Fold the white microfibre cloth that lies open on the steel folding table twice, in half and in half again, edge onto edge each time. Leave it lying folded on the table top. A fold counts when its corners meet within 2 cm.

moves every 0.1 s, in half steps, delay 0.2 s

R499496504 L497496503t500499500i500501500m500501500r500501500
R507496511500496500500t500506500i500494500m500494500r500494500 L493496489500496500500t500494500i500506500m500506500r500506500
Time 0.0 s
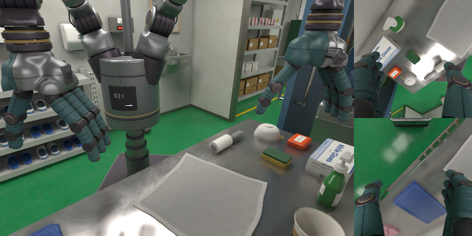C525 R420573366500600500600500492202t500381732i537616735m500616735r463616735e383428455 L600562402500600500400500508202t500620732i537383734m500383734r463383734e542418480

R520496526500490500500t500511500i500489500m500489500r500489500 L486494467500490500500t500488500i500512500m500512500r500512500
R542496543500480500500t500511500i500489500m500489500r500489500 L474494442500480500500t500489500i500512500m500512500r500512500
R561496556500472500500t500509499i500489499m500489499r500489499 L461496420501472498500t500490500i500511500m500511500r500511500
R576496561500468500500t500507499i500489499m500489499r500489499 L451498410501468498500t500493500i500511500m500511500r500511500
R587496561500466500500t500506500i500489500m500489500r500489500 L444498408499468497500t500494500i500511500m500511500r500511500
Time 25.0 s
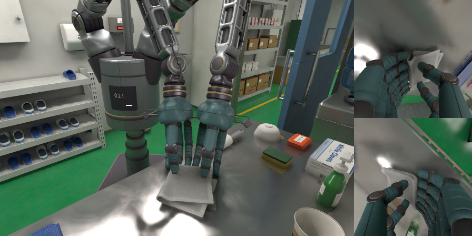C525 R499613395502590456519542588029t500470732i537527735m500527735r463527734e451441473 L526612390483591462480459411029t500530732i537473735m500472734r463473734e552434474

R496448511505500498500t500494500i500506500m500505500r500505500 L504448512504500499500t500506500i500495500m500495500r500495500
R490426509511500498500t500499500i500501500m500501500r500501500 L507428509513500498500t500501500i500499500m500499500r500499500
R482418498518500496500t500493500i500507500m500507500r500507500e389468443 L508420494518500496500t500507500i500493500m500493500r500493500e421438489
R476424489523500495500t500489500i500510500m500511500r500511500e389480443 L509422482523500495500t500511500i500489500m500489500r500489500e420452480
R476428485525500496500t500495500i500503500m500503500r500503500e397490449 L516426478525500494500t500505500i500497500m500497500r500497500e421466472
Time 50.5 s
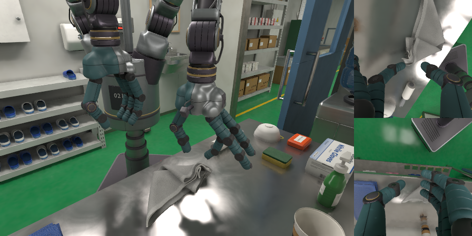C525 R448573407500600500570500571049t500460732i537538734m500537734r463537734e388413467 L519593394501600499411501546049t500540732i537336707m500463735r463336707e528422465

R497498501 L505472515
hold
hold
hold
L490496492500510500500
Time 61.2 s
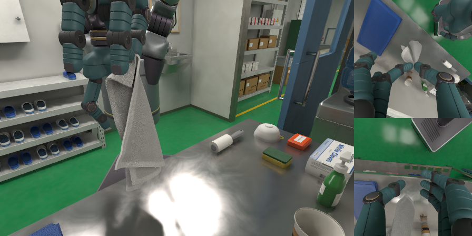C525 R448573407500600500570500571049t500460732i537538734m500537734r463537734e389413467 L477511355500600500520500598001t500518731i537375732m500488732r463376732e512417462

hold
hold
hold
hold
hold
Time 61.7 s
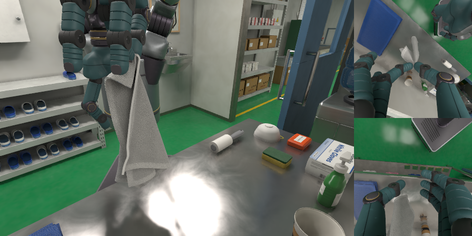C525 R448573407500600500570500571049t500460732i537538734m500537734r463537734e389413467 L477511355500600500520500598001t500518731i537375732m500488732r463376732e512417462

hold
hold
hold
hold
hold
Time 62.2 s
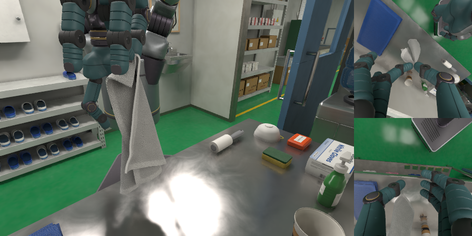C525 R448573407500600500570500571049t500460732i537538734m500537734r463537734e389413467 L477511355500600500520500598001t500518731i537375732m500488732r463376732e512417462

hold
hold
hold
hold
hold
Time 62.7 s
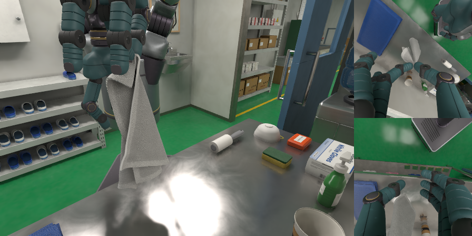C525 R448573407500600500570500571049t500460732i537538734m500537734r463537734e389413467 L477511355500600500520500598001t500518731i537375732m500488732r463376732e512417462

hold
hold
hold
hold
hold
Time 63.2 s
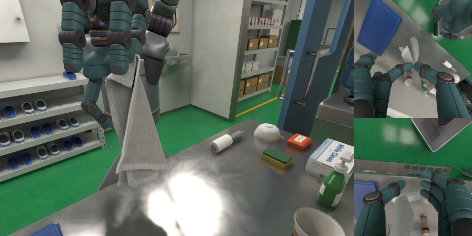C525 R448573407500600500570500571049t500460732i537538734m500537734r463537734e389413467 L477511355500600500520500598001t500518731i537375732m500488732r463376732e512417462

hold
hold
hold
hold
hold
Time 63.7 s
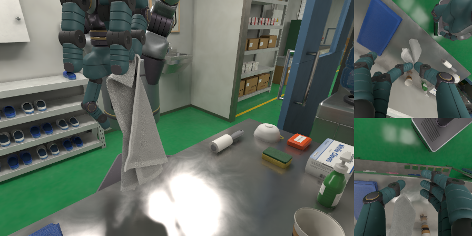C525 R448573407500600500570500571049t500460732i537538734m500537734r463537734e389413467 L477511355500600500520500598001t500518731i537375732m500488732r463376732e512417462

L486494497500520500500
L474492491500540500500
L462492482500556500500
L456492476498568499500
L451494472499576497500
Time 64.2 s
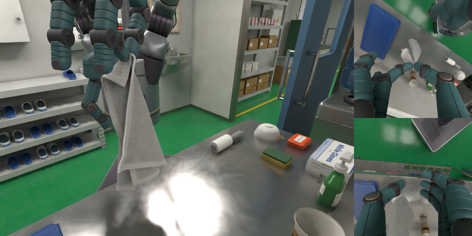C525 R448573407500600500570500571049t500460732i537538734m500537734r463537734e389413467 L474511353500600500540500592001t500518731i537375732m500488732r463376732e510420458

L449496471499578497500
L449498471498580499500
L453500472498580499500m500505498
L461504480498574499500e470544464
L467508486498566499500
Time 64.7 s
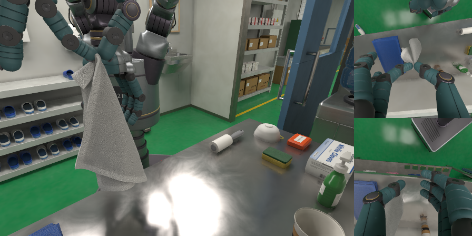C525 R448573407500600500570500571049t500460732i537538734m500537734r463537734e389413467 L461510345500600501592500540001t500517731i537375732m500488732r463376732e501430447

L482514491496552499500
L492522499496538501500
L503530510497520501500
L517540519
L533552533
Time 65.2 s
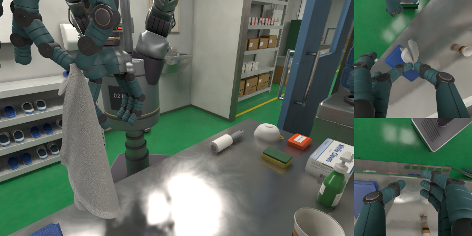C525 R448573407500600500570500571049t500460732i537538734m500537734r463537734e389413467 L455514341500600501600500490001t500517731i537375732m500488732r463376732e499435444

L550562545
L562570558e578496530
L568576565
L573582569
L576584572
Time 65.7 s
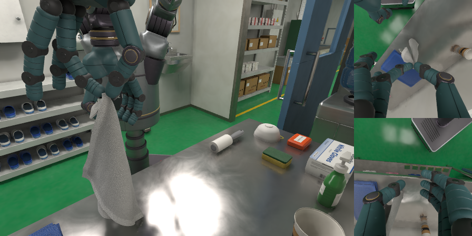C525 R448573407500600500570500571049t500460732i537538734m500537734r463537734e389413467 L468533352501600499599499488001t500517731i537375732m500488732r463376732e519431453

L580590573
L582594574
L580594573e561516526
L576594572e558522523
L575596569
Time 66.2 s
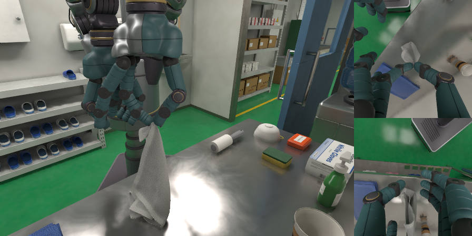C525 R448573407500600500570500571049t500460732i537538734m500537734r463537734e388413467 L487557369501600499599499488001t500517731i537375732m500488732r463376732e533428463

L575596569
L571594568
L568590565
L562584558e540536508
L555578554
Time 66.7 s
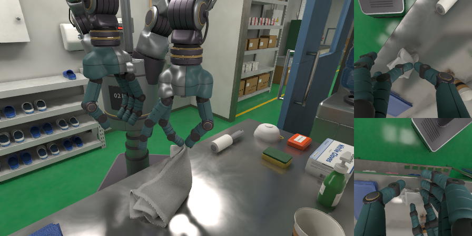C525 R448573407500600500570500571049t500460732i537538734m500537734r463537734e388413467 L509585387500600500599500488001t500517731i537375732m500488732r463376732e547432470

L547568547
L540554538
L527536526
L517522519
L507508511
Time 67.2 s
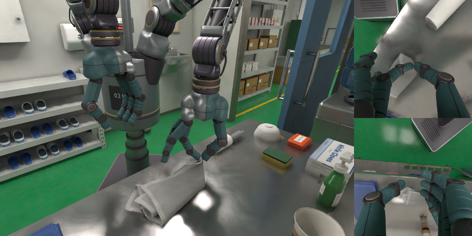C525 R448573407500600500570500571049t500460732i537538734m500537734r463537734e388413467 L525607401500600500599500488001t500517731i537375732m500488732r463376732e556441473

hold
hold
hold
R509498486500502500500 L499496502
R520500467500504500500
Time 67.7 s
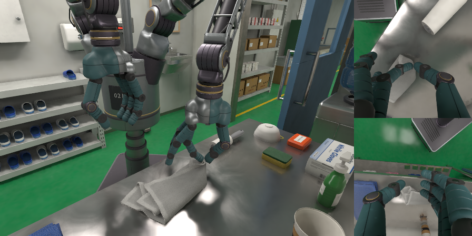C525 R448573407500600500570500571049t500460732i537538734m500537734r463537734e388413467 L526610403500600500599500488001t500517731i537375732m500488732r463376732e556441473

R537506445500506500500
R547510428500508500500
R556510414498510499500
R563512406496512499500
R564518404496514499500
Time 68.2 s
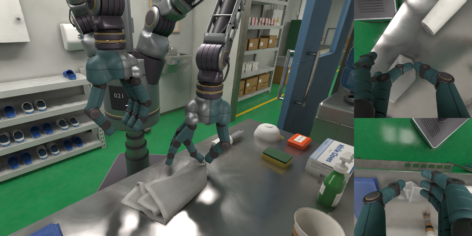C525 R455575395499600501573500568049t500460732i537538734m500537734r463537734e395422460 L526610403500600500599500488001t500517731i537375732m500488732r463376732e556441473

R563526406496514499500
R561532413494512498500
R555532422492510497500
R542526441492508497500
R527518459492506497500
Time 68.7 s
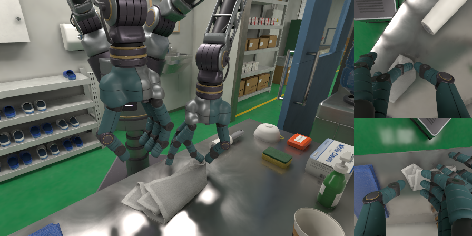C525 R475582367499600503581499558049t500460732i537538734m500537734r463537734e415453446 L526610403500600500599500488001t500517731i537375732m500488732r463376732e556441473

R512508479
hold
hold
hold
hold
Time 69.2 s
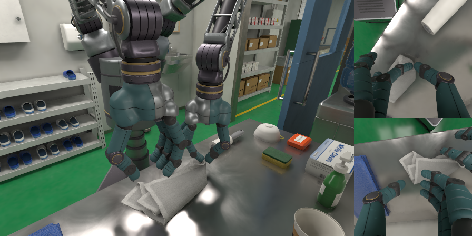C525 R480586359500600501583499555049t500460732i537538734m500537734r463537734e419461445 L526610403500600500599500488001t500517731i537375732m500488732r463376732e556441473

R499496502
R500502511500504500500t500505500i500495500m500495500r500495500
R504510529500512500500i500490500m500490500r500490500
R509528546500514500500t500505500i500495500m500495500r500495500
R513548560t500505500i500495500m500495500r500495500
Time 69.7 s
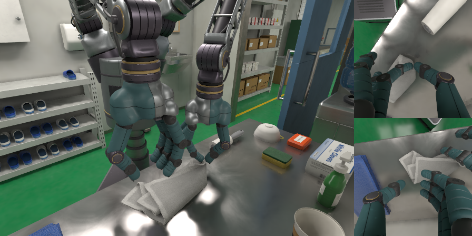C525 R481586360500600500584500554048t500460732i537537734m500537734r463537734e419460445 L526610403500600500599500488001t500517731i537375732m500488732r463376732e556441473

R514568562t500505500i500497500m500497500r500497500
R512580555500500500500t500501500i500500501m500501500r500501500
R507576541t500506498i500497499m500497499r500497499
R503562527t500502500i500498500m500499500r500499500
R503538516t500505499i500498499m500498500r500498500
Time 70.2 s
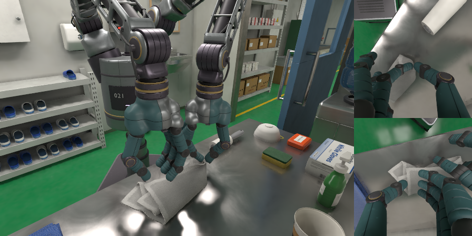C525 R484605374500600500588500548034t500467732i537529735m500529734r463529734e422459447 L526610403500600500599500488001t500517731i537375732m500488732r463377732e556441473

R502516513t500509497i500497499m500495499r500495499
R503502510t500501500i500502500m500500501r500500501
Rt500498501i500505501
Ri500508502m500502501r500502501
Ri500508502
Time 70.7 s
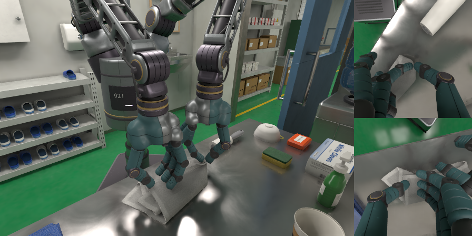C525 R484612376501600502587498548024t500474730i537522733m500526734r463526734e421463445 L527610404501600500599499486001t500517731i537375732m500488732r463380734e556441473

Ri500508502
R502500507i500507502
Ri500507502
Ri500506501
hold
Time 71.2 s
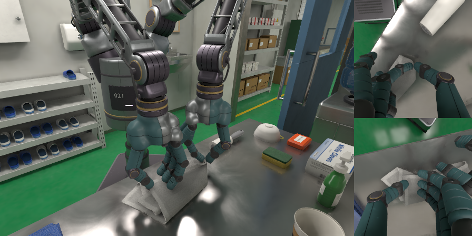C525 R484612376502600502587497548028t500471731i537527735m500527735r463527735e421463445 L527610404501600499599499486001t500517731i537375732m500488732r463380734e557441473

R504500508i500505500
hold
R504500508i500504500
Ri500504500
Ri500504500
Ri500504500
Ri500504500
Rt500501501i500501500m500498500r500498500
R504500508t500502499i500499499m500498499r500498499
Rt500507498i500496499m500496499r500496499
Rt500511496i500494498m500494498r500494498
Ri500496499
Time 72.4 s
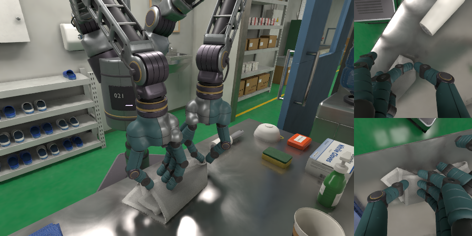C525 R484612376502600502587497548024t500473731i537524734m500525734r463525734e421464445 L527610404501600500599499486001t500517731i537375732m500488732r463381734e556441473

R502500507t500507498i500498500m500495499r500495499
Rt500504499i500499500
Rt500503500m500497500r500497500
R502500505t500503500i500499500m500497500r500497500
hold
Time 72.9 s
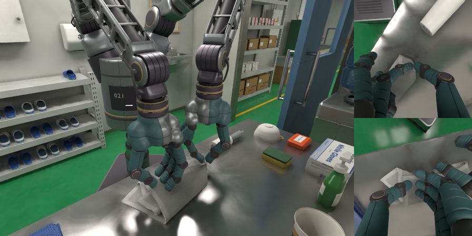C525 R485613376501600502588498548008t500483728i537517732m500519733r463519733e422463445 L527610403501600500599499486001t500517731i537375732m500488732r463380734e556441473

R500500506t500500501i500501501
R500500506t500498502
Rt500497502i500503502m500501501r500501501
Rt500497501
R501500504t500497501
hold
R500500506
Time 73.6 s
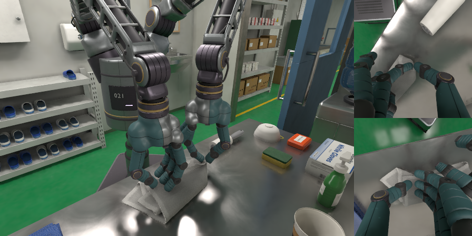C525 R485613376501600502588498548007t500482730i537516733m500518733r463517733e422464445 L527610403501600500599499486001t500517731i537375732m500488732r463380734e556441473

R500500506t500498502i500503501
Rt500498501m500501501r500501501
R501500504
hold
R500502506i500502500
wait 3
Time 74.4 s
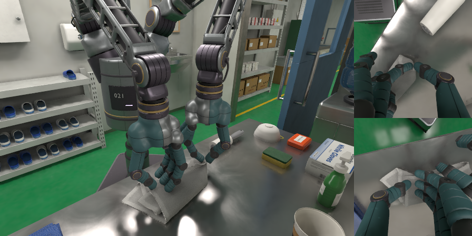C525 R485614376501600502588498548010t500480731i537517734m500518734r463518734e422464445 L527610403501600500599499487001t500517731i537375732m500488732r463380734e556441473

hold
Rt500500501i500500501m500499500r500499500
Ri500501501m500499500
R501502504t500504499i500499500m500498500r500498500
Rt500509497i500497499m500495499r500495499
R500500506t500511496i500496498m500494498r500494498
hold
R498500506t500506498i500498500m500496499r500496499
Ri500499500
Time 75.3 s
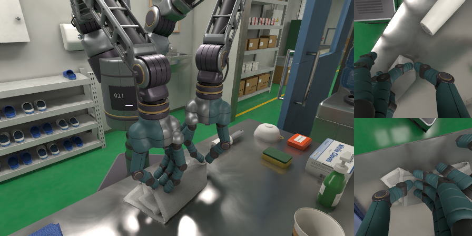C525 R485614376501600501588498548000t500488729i537511732m500513733r463513733e422464445 L527610403501600500599499487001t500517731i537375732m500488732r463379733e556441473

R499500504t500503499m500497499
R499500504t500503499i500499500m500496499r500497500
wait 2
Rt500504499m500495499
Rr500498499
R499496504m500495499r500499500 L496494499499502502500
R499492504t500496500i500507501m500501499r500505500 L496492499499518502500
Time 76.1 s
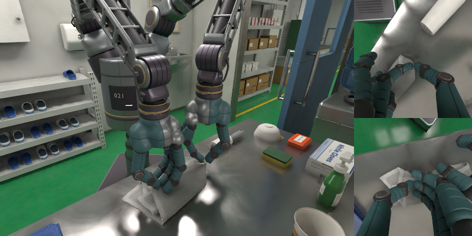C525 R485615376501600501587499548000t500489729i537507732m500513734r463510733e423464445 L527610403501600500599499487001t500517731i537375732m500488732r463378733e556441473

R499486504t500486502i500513502m500510500r500514501 L496492501501536503500
R497482503t500480503i500519503m500511500r500518502 L499494504502550501500
R497482501i500515502m500514501r500515502 L499494504500558500500e520522505
R497486501r500508501 L499494502498560499500
Ri500504500 L499494502497558501500
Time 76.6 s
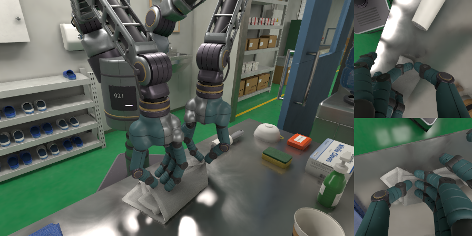C525 R485613377500600500587500548012t500479731i537519734m500520734r463520734e423462446 L526609403500600501592500462001t500517731i537375732m500488732r463376732e558442474

L497494501499550502500
R499496502 L497494501500538500500
L497496501498518499500
L497496501498504499500
L499496504m500505499
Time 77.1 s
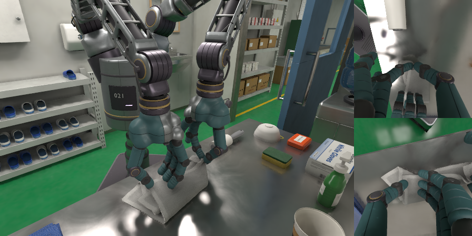C525 R485612377500600500587500548031t500469732i537528735m500529735r463528735e423462446 L526609403500600500561500420000t500517731i537375732m500488732r463376732e562445476

Lt500499500m500501500
Li500494497m500500501r500493497
Li500490495r500489495
R497494503 Li500488494r500488494
L497496503i500490495r500491495
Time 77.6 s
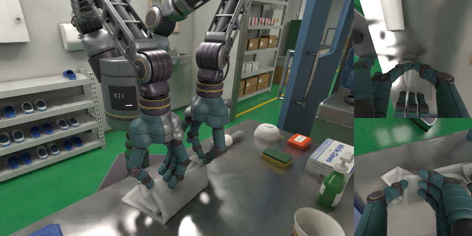C525 R485612377500600500587500548031t500469732i537528735m500529735r463528735e423462446 L526609403500600500561500420001t500517731i537373731m500487733r463373731e562445476

Lm500502499r500494496
Li500496498r500495498
hold
Li500498499r500498499
R499500504
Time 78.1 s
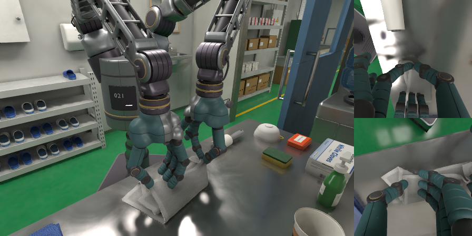C525 R485611377500600500587500548031t500469732i537528735m500529735r463528735e423461446 L526609403500600500561500420001t500516731i537361725m500487733r463360724e562445476

R506508508 Li500499499
R509514512
R505508510
hold
hold
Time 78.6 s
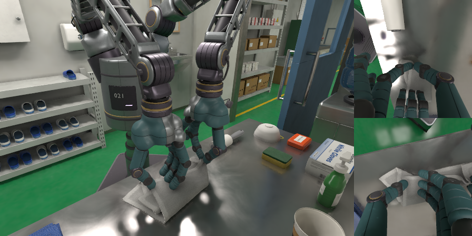C525 R486614378500600500588500548031t500469732i537528735m500529734r463528735e424463446 L526609403500600500561500420001t500516731i537359724m500487733r463359724e562445476

Rr500501500
R499498502
R499500502
Rm500499500
R497500501
R497500503t500499499
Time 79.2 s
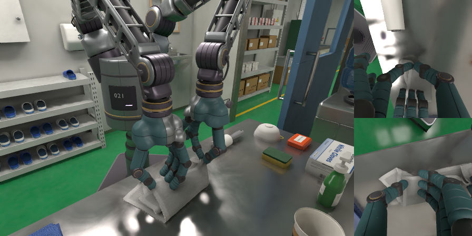C525 R486614378500600500587500548031t500469732i537528735m500528734r463528734e424463446 L526609403500600500561500420001t500516731i537359724m500487733r463359724e562445476

R499500504m500500501
R499500502
Rr500502501
R497502503m500501500
Rt500500501
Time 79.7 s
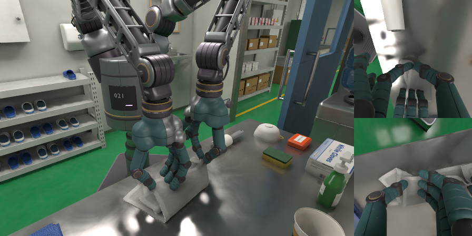C525 R486615378500600500587500548030t500469731i537528735m500528735r463528734e424463446 L526609403500600500561500420001t500516731i537359724m500487733r463359724e562445476

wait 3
Ri500499499r500501500
Rt500501500i500499500m500499500r500499500
Rt500505498i500497499m500497499r500497499
R499502502t500509497i500495499m500495499r500495499
Rt500511496i500494498m500494498r500495498
R497502503r500496499
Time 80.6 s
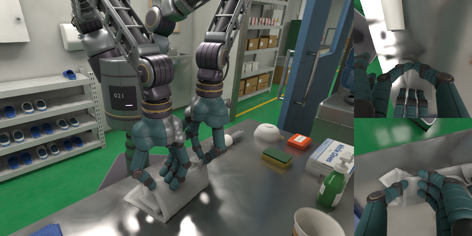C525 R486615378500600500587500548027t500471731i537527734m500527734r463527734e424463446 L526609403500600500561500420001t500516731i537359724m500487733r463359724e562445476

Rt500506498i500497499m500496499r500497499
Rt500503500m500498500r500498500
R497500503
R497502503t500500501i500499501r500499501
Rt500498501i500500501r500500501
Rt500497502i500501501m500500501
Rt500497502r500501501
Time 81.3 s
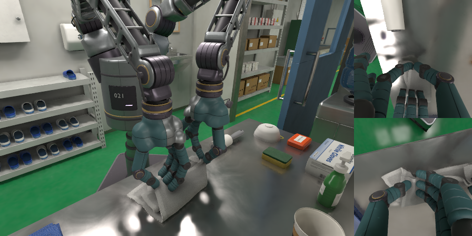C525 R486615378501600500587500548015t500478730i537521733m500522733r463522733e424463446 L526609403500600500561500420001t500516731i537359724m500487733r463359724e562445476

Rt500501500i500499500m500499500r500499500
R497504503t500506498i500496499m500496499r500497499
Rr500496499
R497502503
Rt500504499i500498500m500497500
Rm500497500r500498500
Rm500496500
Rt500504499i500498500r500498500
Rm500496499r500498500
